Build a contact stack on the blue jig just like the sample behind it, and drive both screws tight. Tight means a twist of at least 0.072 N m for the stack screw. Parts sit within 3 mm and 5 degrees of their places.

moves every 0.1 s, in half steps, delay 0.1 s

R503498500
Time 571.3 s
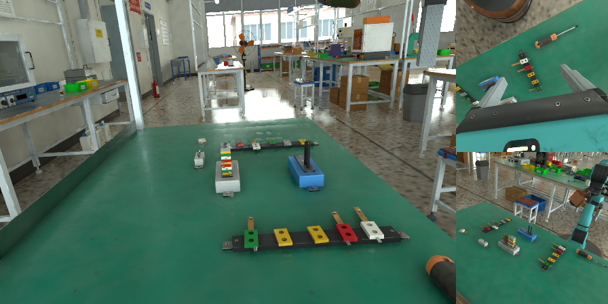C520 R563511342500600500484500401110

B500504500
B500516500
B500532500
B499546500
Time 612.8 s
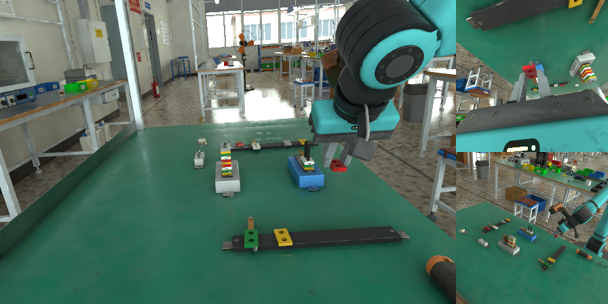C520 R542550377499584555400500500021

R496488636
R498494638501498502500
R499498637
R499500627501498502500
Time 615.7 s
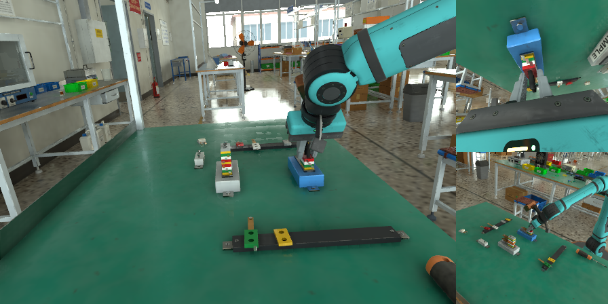C520 R541564419498583556400500497022

hold
hold
hold
R502488499
R502474499
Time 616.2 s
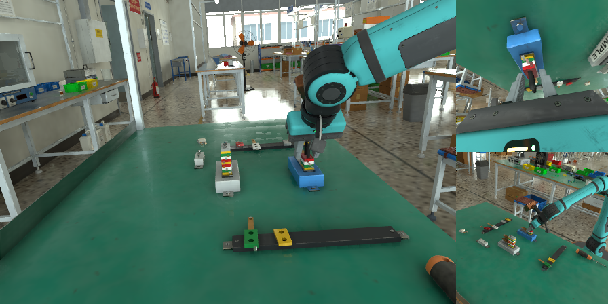C520 R541564419499583556400500497032

R503450508
R507426520
R512418549
R518428582
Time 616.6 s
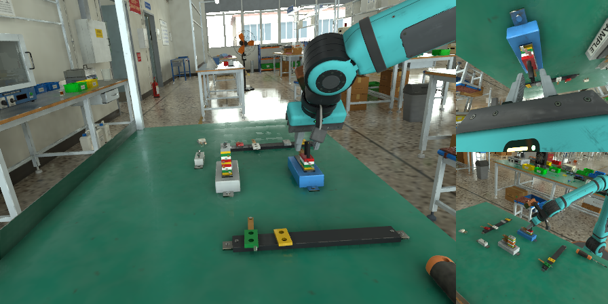C520 R541556421498583556400500497032

R524452613501498502500
R527474630
R528488638503496500500
R529496639
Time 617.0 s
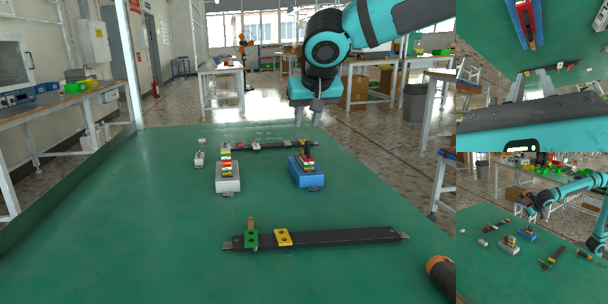C520 R545548439498583556400499496032

R529502639504496499500
R529512639
R530528634506498501500
R526550626506498501500
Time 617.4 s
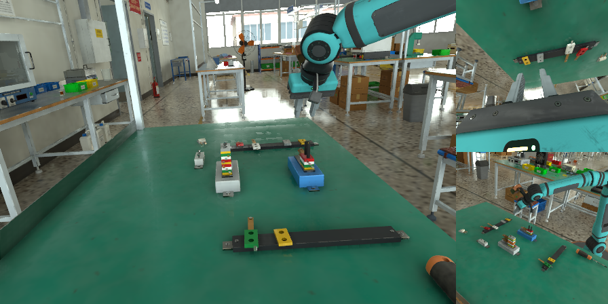C520 R549549460497583556400500494032

R522570601
R514580570503496500500
R509572538503498500500
R505552516
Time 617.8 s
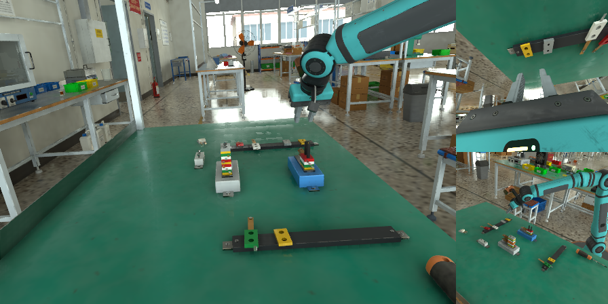C520 R552559479496582558400500493032

R502532503
R502514499
hold
hold
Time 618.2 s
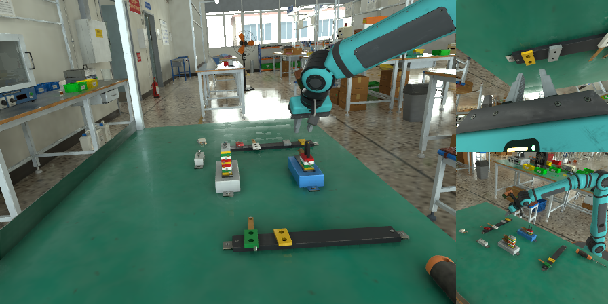C520 R553567481496581558400500493032

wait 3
R500496497
hold
hold
R502512496
R501526494500498500500
R501536494
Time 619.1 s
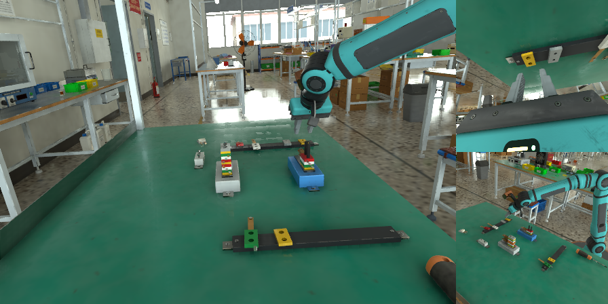C520 R553568481496581558400500493032

R500532497
R502522499
R502514499
R502506499
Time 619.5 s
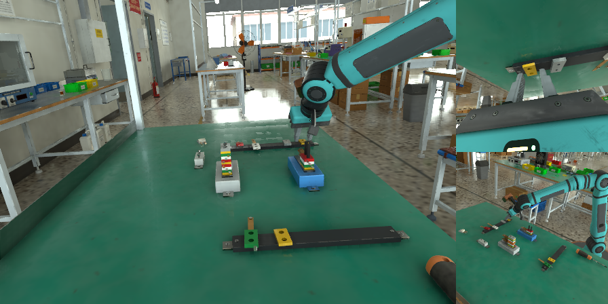C520 R553574481495581558400500492032

hold
hold
hold
R502496499500500500484
hold
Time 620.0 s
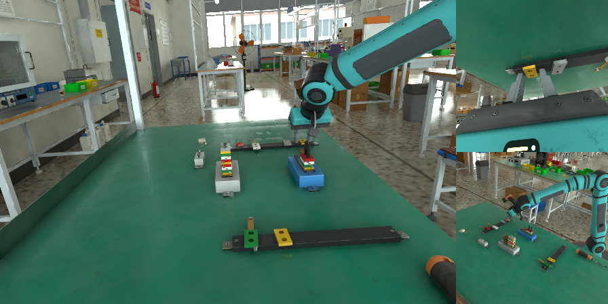C520 R553574481495581558400500492032

hold
R500498497
R500492497
R500480497501500502493
R501458494501500502504
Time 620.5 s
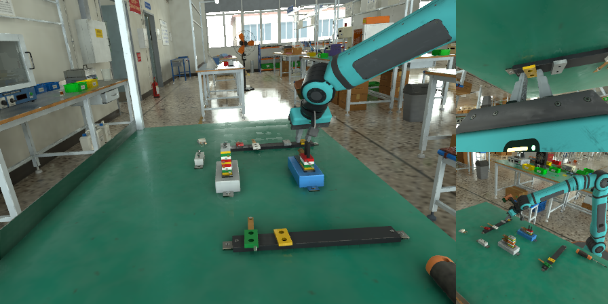C520 R553574481495581558400500492021

R500430490
R498408474
R493390452500502500500
R489394423500504500500
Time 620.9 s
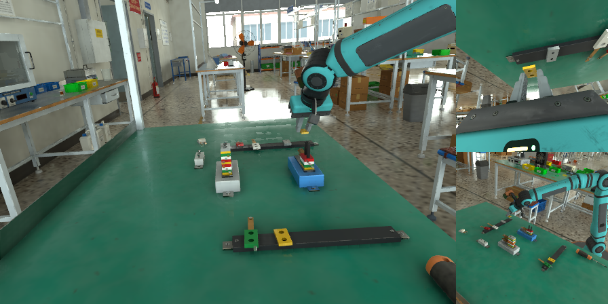C520 R552561478495581559400499492021

R484412397
R478436376500504500500
R476460364
R476478360499504498500
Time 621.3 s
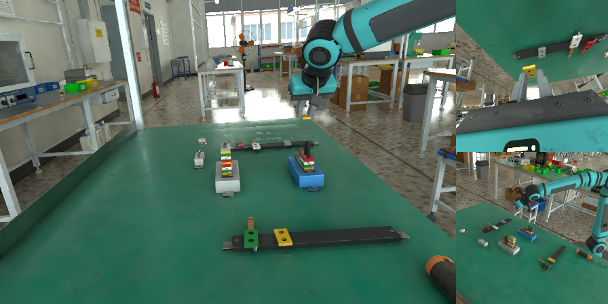C520 R549549462496581559400499494021

R474492358
R474496358499504498500
R474500358
R477500369498502501500
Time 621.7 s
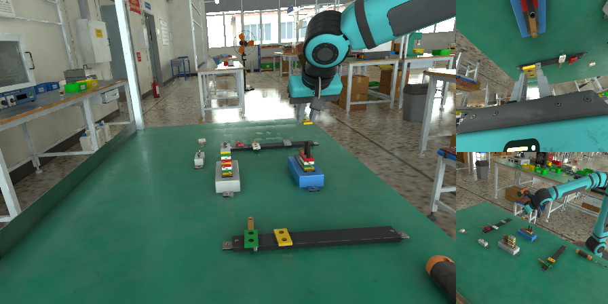C520 R545548438498581559400500496021

R481504386
R487508417
R491512446
R496512472
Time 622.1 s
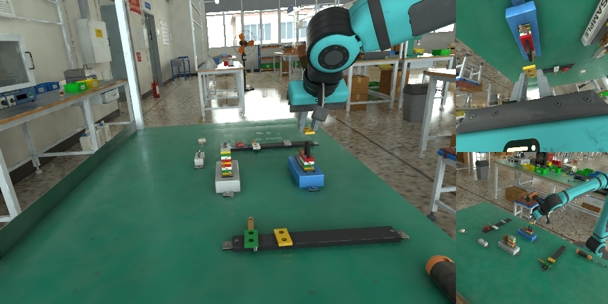C520 R541549419498581559400500497021

hold
hold
hold
hold
R502508499
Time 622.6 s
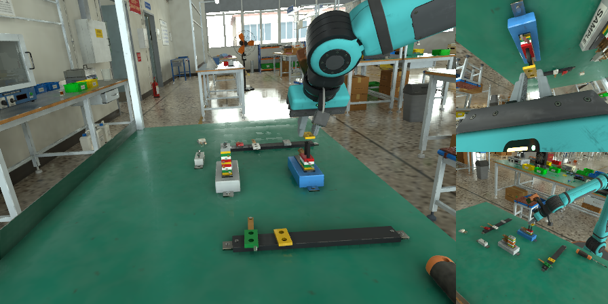C520 R541550418498581558400500497021

R502516499
R502520499
R500516497
R500512497
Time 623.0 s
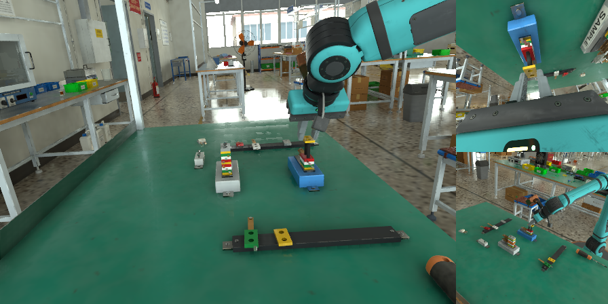C520 R541553418498581558400500497021

R502510499
R502516499
R502522499
R502532499
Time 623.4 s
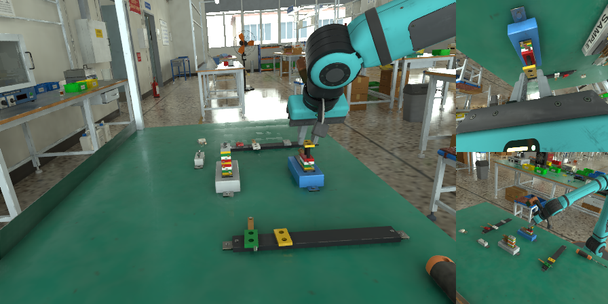C520 R541556418498581558400500497021

R502536499
R502532499
R502520499
hold
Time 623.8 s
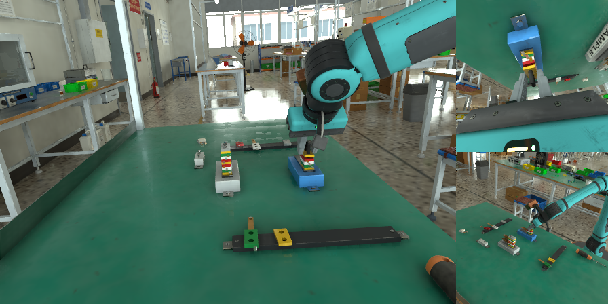C520 R541561418498581558400500497021

hold
hold
hold
hold
R502500499
hold
hold
R502500499500500500511
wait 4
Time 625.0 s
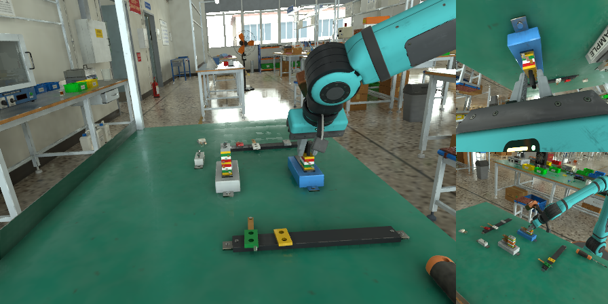C520 R541562418498581559400500497021

hold
R502488499
R502474499
R496452508
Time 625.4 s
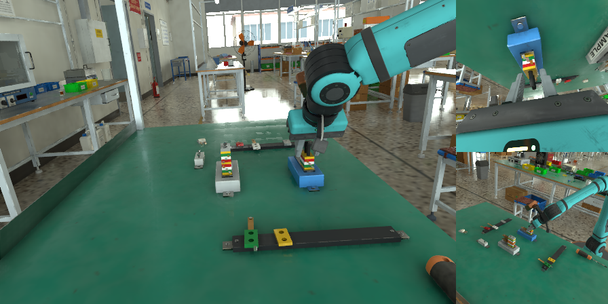C520 R541562418498581558400500497032

R489430521
R474424548
R456436577
R441460603
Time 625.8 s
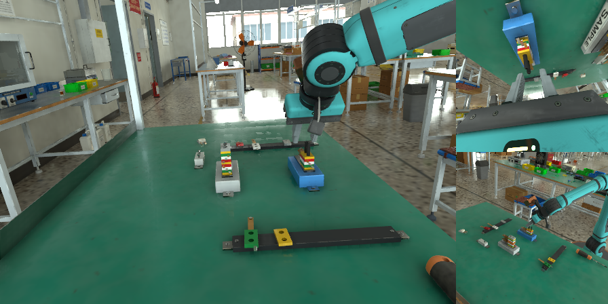C520 R539553421498581558400500497032

R432480615498498501500
R431492621497498500500
R431496621
R430498622497498500500
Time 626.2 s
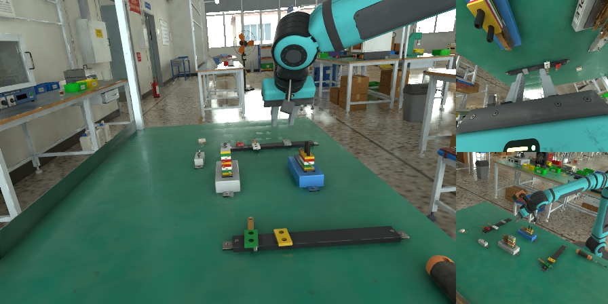C520 R528548440498582557400500496032

R429500620
R430502619497498502500
R432510618497498502500
R434528614
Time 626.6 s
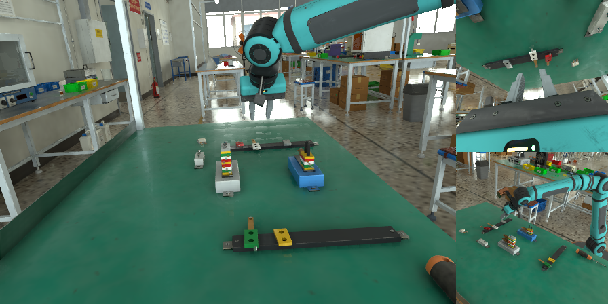C520 R515549463497584555400500495032

R438550606498498501500
R447568586498498501500
R464576561
R481568535
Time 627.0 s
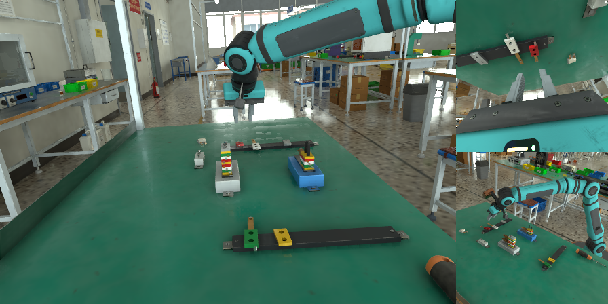C520 R505556479497585553400500494032

R493550513500500500500
R500530503
R500514500
hold
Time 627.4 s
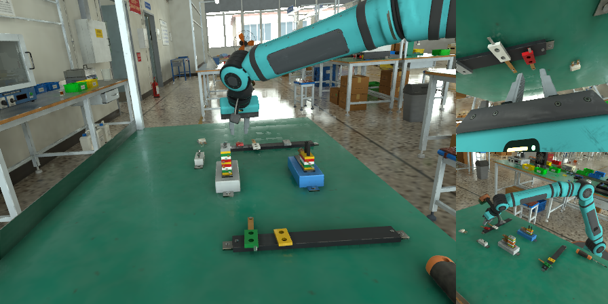C520 R503566483497585553400500494032

hold
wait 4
R502494496
hold
hold
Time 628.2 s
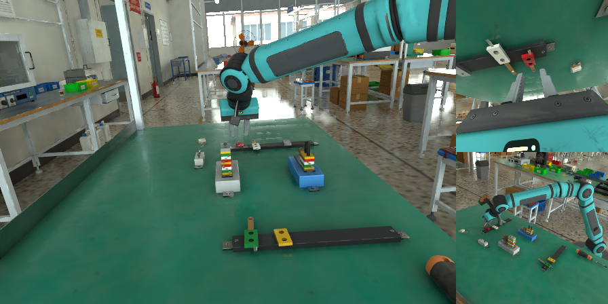C520 R502567483497585553400500494032

hold
hold
R502512499500498500500
R500528500
R502536499
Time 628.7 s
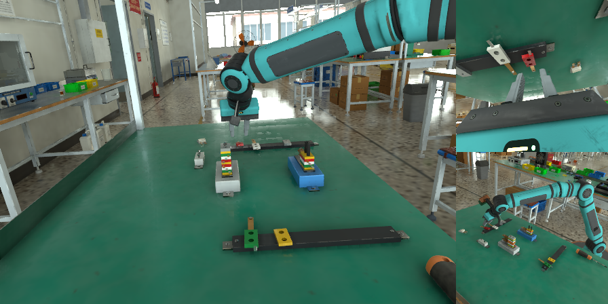C520 R502568483496585553400500494032

R500534497
R500522497
R500512497
R502504499
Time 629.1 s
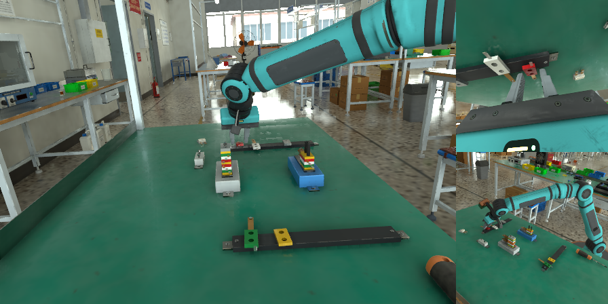C520 R502574483496585553400500493032

hold
hold
R502498499500500500484
hold
hold
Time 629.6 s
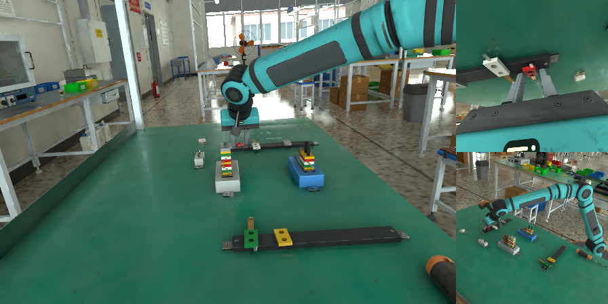C520 R502574483496585553400500493029

hold
R502494499
R502484499500500500493
R502470496
R504444492501500502504
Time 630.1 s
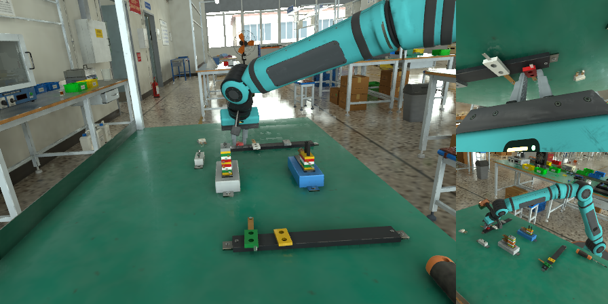C520 R502573484496585552400500493021

R509420485
R520398467504500502500
R533392444506502501500
R548402418510502500500
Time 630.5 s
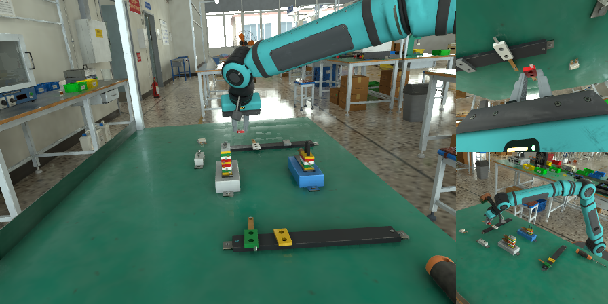C520 R504561481496584553400499493021

R560422398512502499500
R570450388512502499500
R573470381510504500500
R573486378510504500500
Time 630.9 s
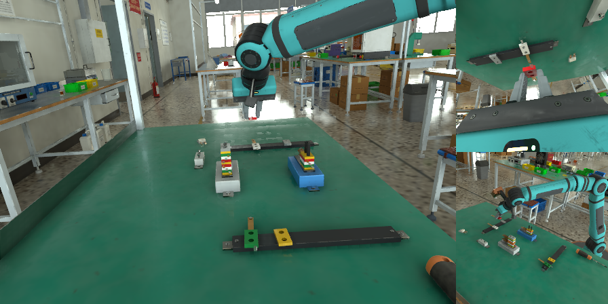C520 R515548462496580560400500495021

R573492376510504500500
R573496376512502499500
R576496376510502500500
R575496377510502500500
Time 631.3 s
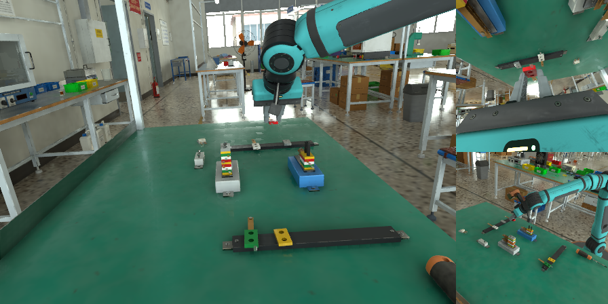C520 R526548444497576564400500496021

R573496381507502500500
R562500394
R551506413
R533510442
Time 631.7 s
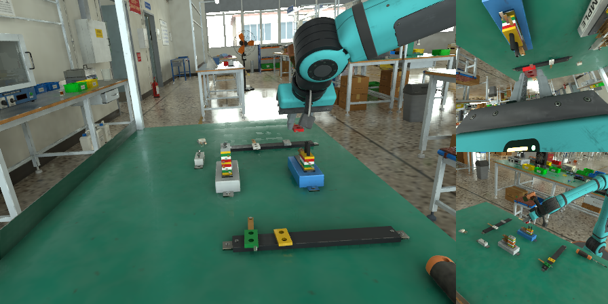C520 R538548424498573568400500497021

R519512465
R511508484
hold
hold
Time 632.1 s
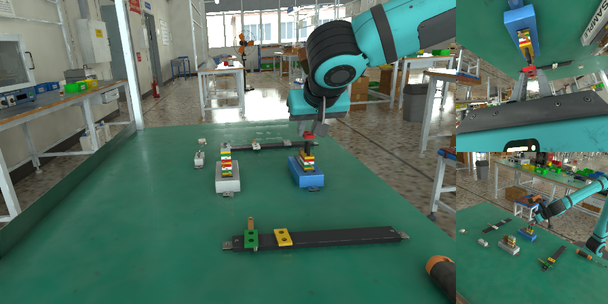C520 R541550418498574568400500497021

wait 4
R500498500
hold
hold
R502508499
R502516499
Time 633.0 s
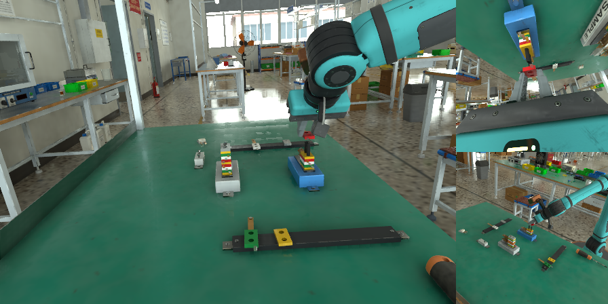C520 R541550419498574567400500497021

R502520499
R502516499
R503512498
R503510498
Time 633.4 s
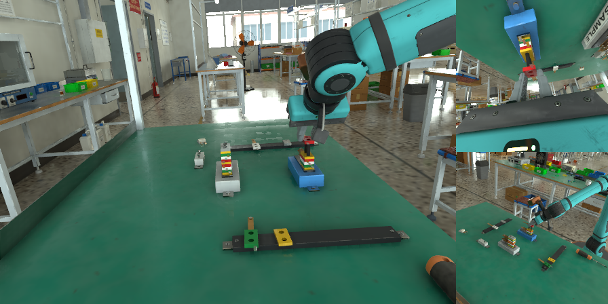C520 R541553419498574567400500497021

R502512499
R502518499
R502526499
R502530499
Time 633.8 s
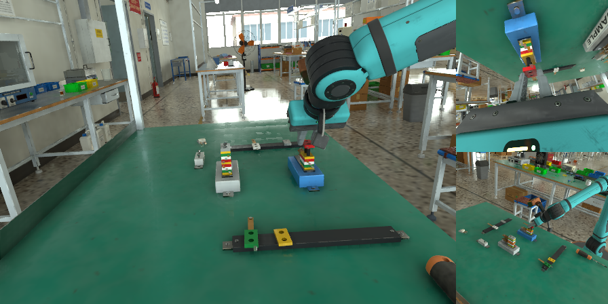C520 R541556419498574567400500497021

R502526499
R502516499
R502506499
hold
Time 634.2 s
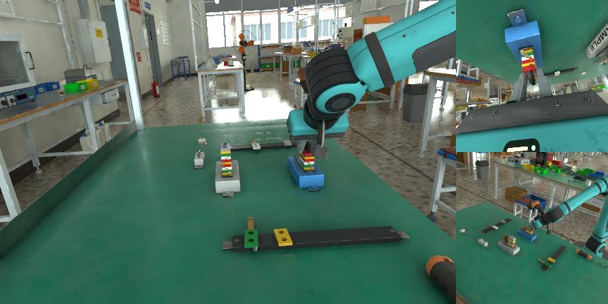C520 R541560419498574567400500497021

hold
R502500499500500500511
hold
hold
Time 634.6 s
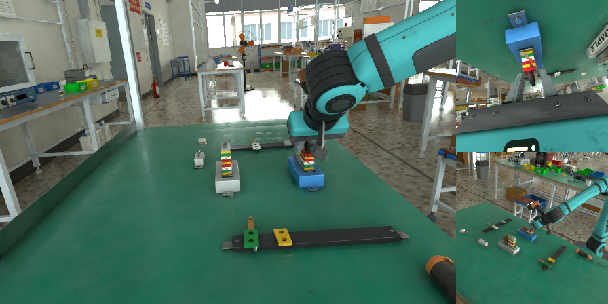C520 R541561419498574567400500497032

hold
R502488499
R502474499
R497454510
R490434526
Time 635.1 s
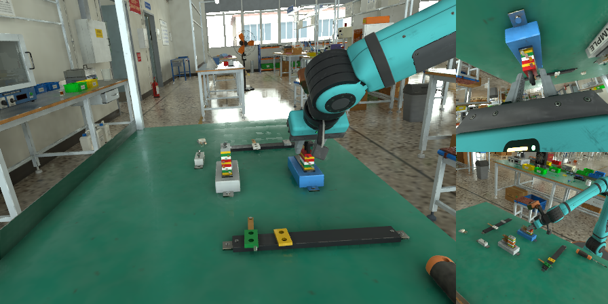C520 R541560419498574567400500497032

R477430555
R463444586497500500500
R453466609
R447484621496498501500
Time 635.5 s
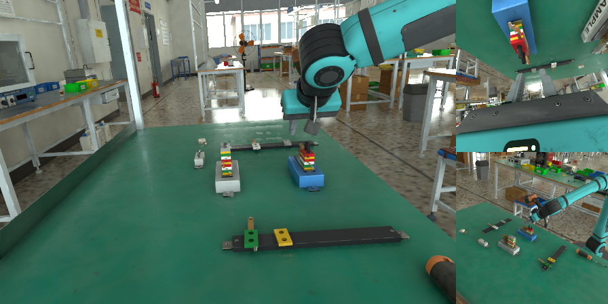C520 R538549426498574567400500497032

R445494625496498501500
R446498627496498501500
R446504627496498501500
R447512624496498501500
